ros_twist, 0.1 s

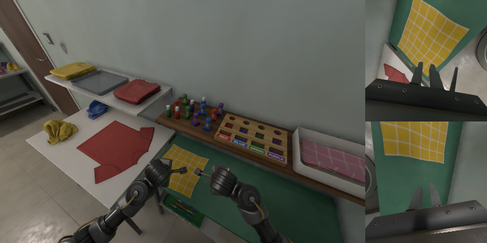R 454 -150 870, 49 -8 -87, 86 -12 50, 18. L 486 70 870, 50 -8 -86, -86 13 -50, 18. Base. Head 0 41. Camera 134 0 1510, 75 0 -66, 0 -100 0

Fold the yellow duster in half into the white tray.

right_twist: {linear: {x: 0.000, y: 0.000, z: -0.090}, angular: {x: 0.00, y: 0.00, z: 0.00}}
right_gripper: {position: 0.018}
left_twist: {linear: {x: -0.008, y: 0.001, z: -0.089}, angular: {x: 0.00, y: 0.00, z: 0.00}}
left_gripper: {position: 0.018}
cmd_vel: {linear: {x: 0.000, y: 0.000}, angular: {z: 0.00}}
head: {pan: 0.00, tilt: 0.00}
